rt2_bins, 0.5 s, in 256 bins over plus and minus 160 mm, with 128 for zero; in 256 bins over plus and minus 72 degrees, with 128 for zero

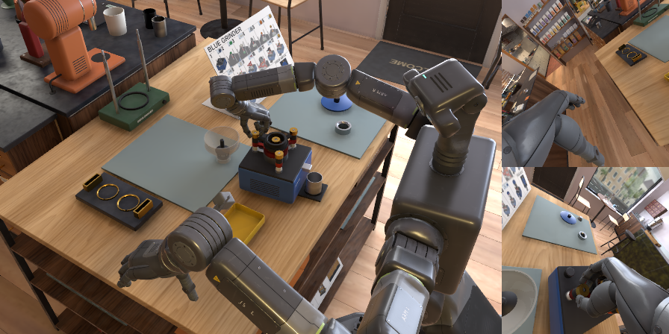R 562 -210 185, -1 0 -100, -60 -80 0, 19, tips 15 30 124, 24 65 125, 7 64 125, -10 40 65, -21 39 59. L 399 488 408, 0 0 -100, -100 0 0, 96, tips 15 12 123, 21 -106 124, 4 -106 125, -13 -107 122, -28 -104 102. Base. Camera 27 858 1142, 34 -65 -68, -90 -44 -2

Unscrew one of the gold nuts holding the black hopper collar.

0 128 128 128 128 128 231 249 128 134 126 127 124 127 127 124 128 128 128 125 128 129 125 128 128 128 128 128 128 0 128 128 128 128 128 128 128 128 128 128 128 128 128 128 128 128 128 128
